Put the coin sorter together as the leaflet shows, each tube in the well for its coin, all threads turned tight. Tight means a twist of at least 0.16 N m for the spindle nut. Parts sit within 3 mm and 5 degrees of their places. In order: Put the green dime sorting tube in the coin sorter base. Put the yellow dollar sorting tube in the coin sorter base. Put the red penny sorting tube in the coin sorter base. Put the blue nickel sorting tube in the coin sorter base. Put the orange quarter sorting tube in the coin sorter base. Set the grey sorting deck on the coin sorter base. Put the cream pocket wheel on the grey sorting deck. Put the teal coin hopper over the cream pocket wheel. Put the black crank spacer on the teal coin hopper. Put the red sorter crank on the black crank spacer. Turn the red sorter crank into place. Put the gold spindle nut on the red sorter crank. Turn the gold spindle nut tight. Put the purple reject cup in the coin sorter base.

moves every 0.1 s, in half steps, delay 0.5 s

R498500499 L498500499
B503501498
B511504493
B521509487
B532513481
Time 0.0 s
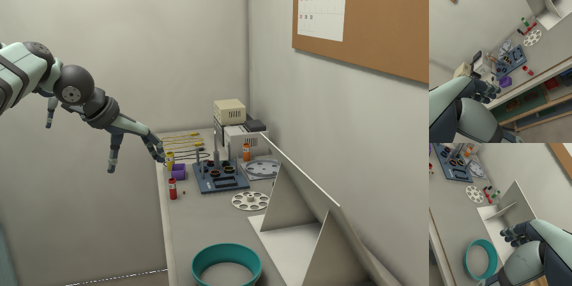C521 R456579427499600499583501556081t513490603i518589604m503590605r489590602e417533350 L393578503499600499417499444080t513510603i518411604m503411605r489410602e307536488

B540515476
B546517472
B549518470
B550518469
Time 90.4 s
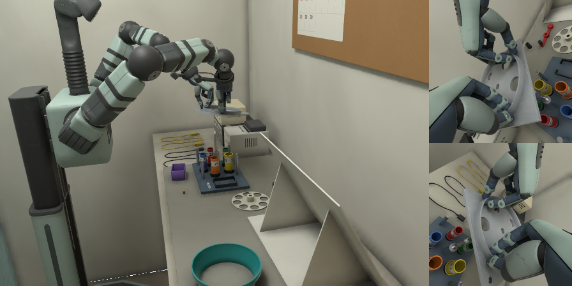C521 R502592566499600491502509600000t513533603i519543605m505543605r491536547e455539494 L486592584492600500401492506000t513465604i519456605m506455606r491464547e415527629

B499481522
B499491511
B495487517
L494504504500498500500 B490472533
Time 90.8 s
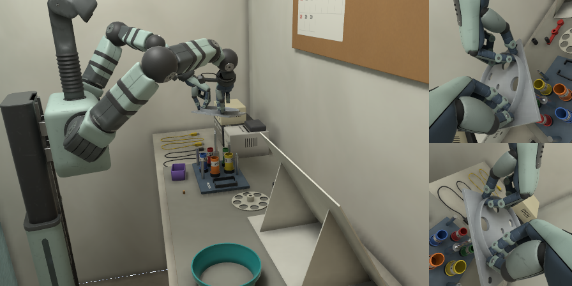C521 R502592564501600492485508599000t514533603i520542605m506543605r491536547e466539488 L483592580492600499401492490000t513465604i519456605m506455606r491464547e406527615

B487458548
L498500486 B485452554
B485453553
B488462545
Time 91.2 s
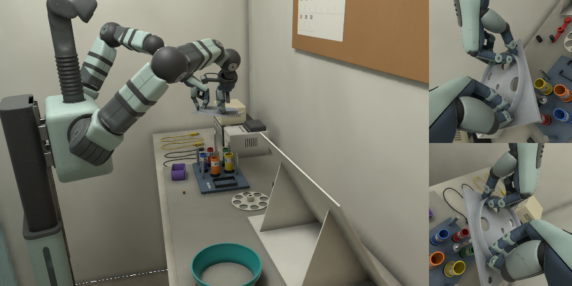C521 R502593566501600491481509598000t514533603i520542605m506543605r491536547e470539486 L482592581492600498401492485000t513465604i518456605m506455605r491464547e402527610

B492475530
B497491512
hold
hold
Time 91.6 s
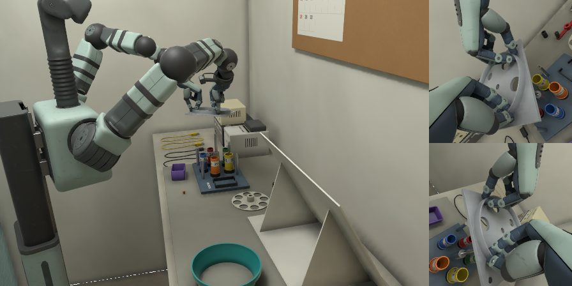C521 R498592563502600492466508594000t514533603i520542605m506543605r491536547e478539481 L475592574493600498405493470000t513465604i518456605m506455605r491464547e392527593

hold
Lt503471484i498514493m497519487
hold
hold
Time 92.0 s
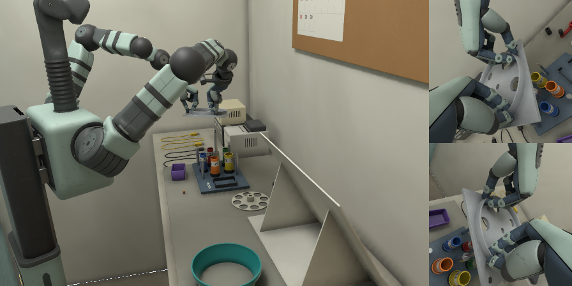C521 R496592564503600492461509592000t514533603i520542605m506543605r491536547e481539480 L473592574493600497407492465000t513465604i518456605m506455605r491464547e390527587

hold
R515516493500484500500 L511516481500484500500
R533532485500470500500 L525532459500470500500
R546542481500464500500 L535540449499464502500
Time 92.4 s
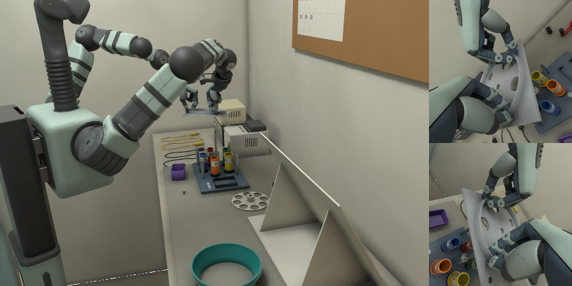C521 R496592564503600492461509592000t514533603i520542605m506543605r491536547e481539480 L473592574493600497407492465000t513465604i521456605m506455605r491464547e389527587

R545542483500464500500 L534542453499464502500
R531542491500470500500 L525542466500472503500
R519540494500480500500 L515540476502480501500
R510526497500490500500 L505528486500490500500
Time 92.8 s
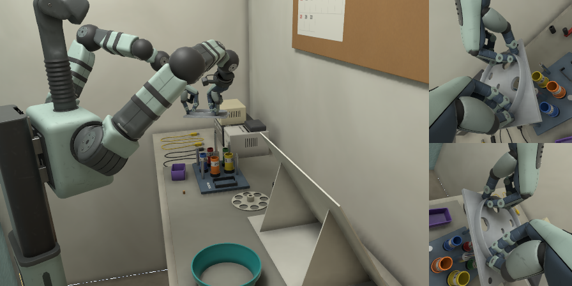C521 R500597562503600492449508585000t513532603i520542605m506542604r491536547e483540481 L477596569494600496413492452000t513465604i521456605m506455605r491464547e395527583

hold
hold
hold
R498502499507500498500 L496502499507500500500
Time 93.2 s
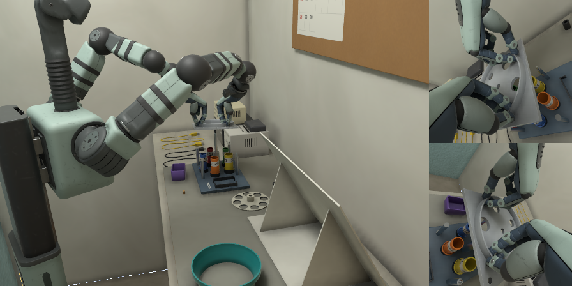C521 R507605560504600493433508574000t513532603i520542605m506542604r491536547e485545487 L482605562494600495424492436000t513465604i522456605m506455605r491464547e407530572

R500502500512500497500 L496502499513500499500
R500500497516500499500 L497500498514500501500
R498500499516500499500 L496502499516500502500
R499502502516500499500 L496502499517500500500
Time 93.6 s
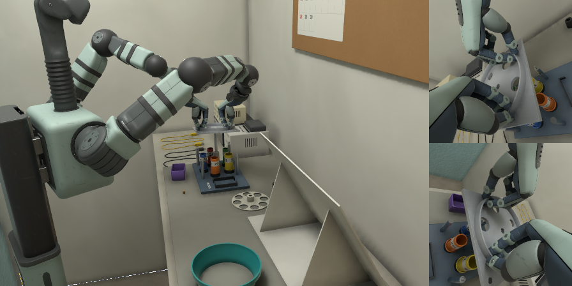C521 R507605560504600493433508573000t513532603i520542605m506542604r491536547e485546487 L482605562494600494424492436000t513465604i522456605m506455605r491464547e408531572

R499502502516500499500 L496502499516500499500
R498500499511502498500 L496502499510500500500
hold
hold
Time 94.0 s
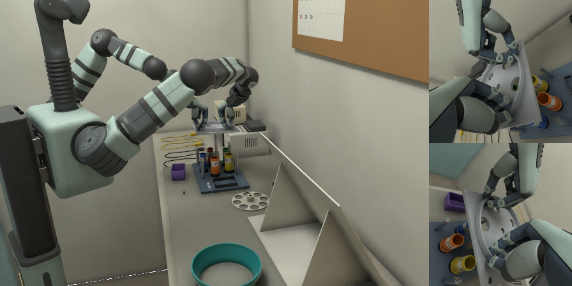C521 R507606561505600504432500573000t513532603i520542605m506542604r491536547e488547481 L482605562494600506424500435000t513465604i522456605m506455605r491464547e409530566

hold
R499502504501500498500 L496504502
R499506504 L497508500502500501500
R500516503501500498500 L497518500
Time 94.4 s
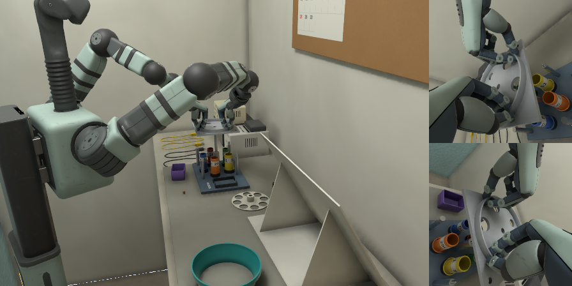C521 R507606561505599510433496574000t513532603i520542605m506542604r491536547e489548477 L482605562495599512424504435000t513465604i522456605m506455605r491464547e410530562

R500526500 L497528500500500500500
R500530500 L496532499500500500500
R499528502 L496530499
R500518500 L496520499
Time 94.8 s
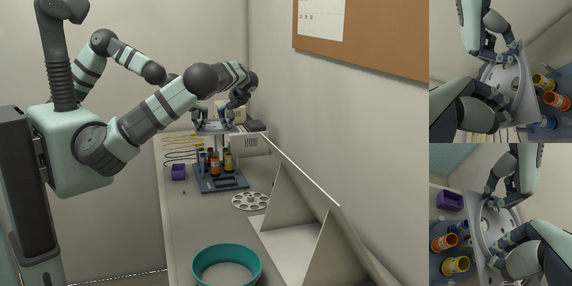C521 R507606561505599511432496573000t513532603i520542605m506542604r491536547e489549477 L482606563495599513424504435000t513465604i522456605m506455605r491464547e410530562

hold
hold
hold
R498510499498502499500 L494514501497500500500
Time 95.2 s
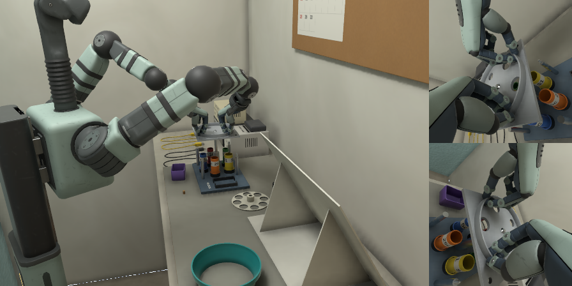C521 R507612561505599511432495573000t514532603i520542605m505542604r491536547e491551477 L482612563495599513424505435000t514465604i522456605m506456605r491464547e412532563

R500524500496502499500 L494526501494502501500
R500536500496502499500 L496536502494502501500t504471484m497519487
R499540502 L497542500
R500542500 L496544499
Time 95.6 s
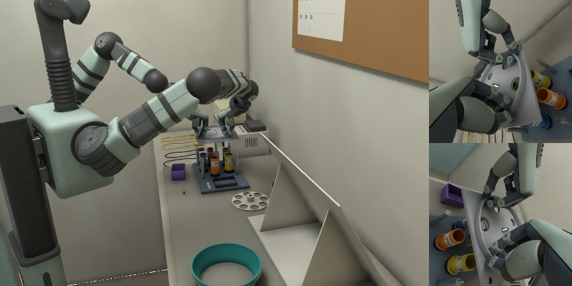C521 R507613561505599511432496573000t514532603i520542605m505542604r491536547e491551477 L482613563495599513424505435000t514465604i522456605m506455605r491464547e413533563

R500542500 L496544499
R500542500 L496544499e522524507
R500540500e511524505 L496542499
R498526499e508518503 L496528499
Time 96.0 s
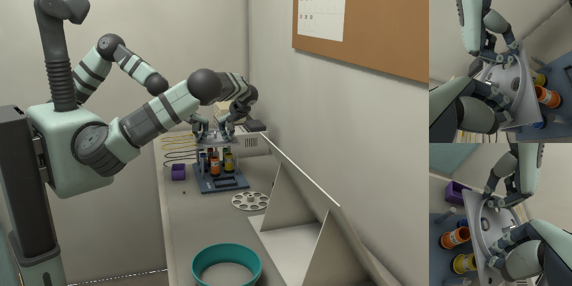C521 R507620561506599508433498574000t513532603i520542605m505542604r491536547e492553479 L482619563496599510424503435000t514465604i522456605m506456605r491464547e415535565

Re503508502
hold
hold
Rt502521491i496487494m499490494 Lt502477489i496511495m498515491
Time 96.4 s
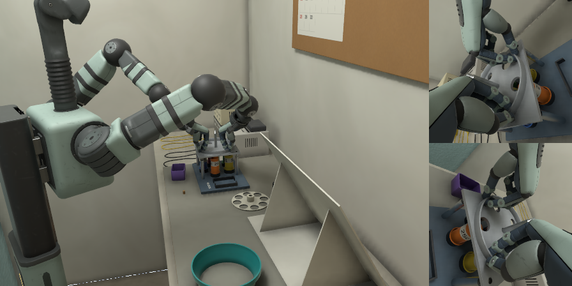C521 R507628561506599509432497574000t513532603i520542605m505542604r491536547e494557480 L482628563496599510424503435000t514465604i522456605m506455605r491464547e419540566

Rt500508497i499496498m499496498 Lt501492497i498504498m499505497
Rt500499500i501500500m501500500 Lt500501500i500499500m501500500
Ri501500500 Lm501500500
Rt500499500i500500499m501500499 Lt500501500i500499500m500500499
Ri499501499m500500499 Lt500501500m499500499
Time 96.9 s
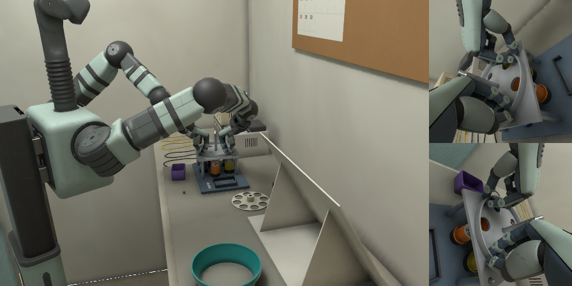C521 R507629561506599509432497574000t513532603i520542605m505542604r491536547e494558480 L482629563496599510424503435000t514465604i522456605m506455605r491464547e420541566

Rt500497499i500503499m500503499 Lt499503500i500498500m499498499
Rt500493500i500509500m500509500r500499502 Lt499508500i500493499m500494499r500501502
Rt499490501i501514500m500513500r500499504 Lt498513500i499488500m499490500r500501504
Rt499489501i499519500m500513501r500499504 Lt498518500i499487500m500489500r500500505
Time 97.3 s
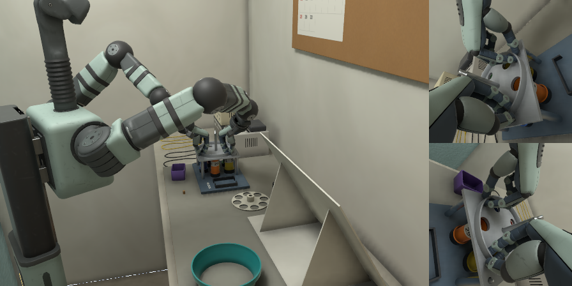C521 R507629561506599509433498574001t514530604i521544606m506544605r491536547e494558480 L482629563495599510424503435000t514467604i522454605m507453606r491464547e419540566

R497500500t499488501i498520499m500511501r500499505 Lt499521500i499489501m500489501r500501505
Rt500490500i499507500r500499504 Lt499514500r500501504
Rt500496500i500499501r500500503 Lt500502500i499495501m500497500r500501503
Rt500501500r500500502 Lt500496501i499495501
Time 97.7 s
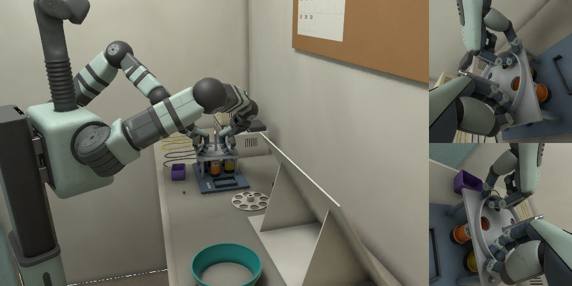C521 R507629561506599509433498574011t513526603i520549604m506550604r491535548e494558480 L482629563495599510424503435007t514470604i522450604m506449605r491465548e419540566

Lr500500501
Rt500502500i500498500 Li499496500
hold
Ri500498500
